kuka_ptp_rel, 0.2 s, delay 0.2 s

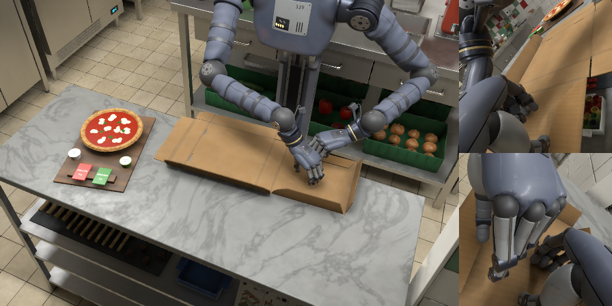R joints 53 -3 -77 73 57 -56 -10, 455 196 17, 0 -2 -100, 19 98 -1, 44, tips 15 18 125, 21 75 125, 4 78 125, -12 77 122, -28 79 110. L joints -19 48 -5 119 85 -43 -53, 381 202 31, 22 -30 -93, -50 78 -37, 22, tips 14 -23 123, 15 -77 125, 6 -44 74, -10 -40 66, -21 -39 59. Torso joints 769. Base. Camera 1467 341 1149, -64 -26 -72, -39 92 1

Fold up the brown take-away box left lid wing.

R: PTP_REL {A1 -0.04, A2 0.16, A3 -0.05, A4 0.44, A5 -0.22, A6 -0.07, A7 0.31}
R: GRIP(53.6)
R: SET_middle({middle_x 0.1, middle_y -1.7, middle_z 0.5})
L: PTP_REL {A1 -4.79, A2 3.39, A3 5.65, A4 4.67, A5 2.30, A6 -0.10, A7 2.03}
L: GRIP(45.9)
L: SET_thumb({thumb_x 1.0, thumb_y 2.5, thumb_z -0.6})
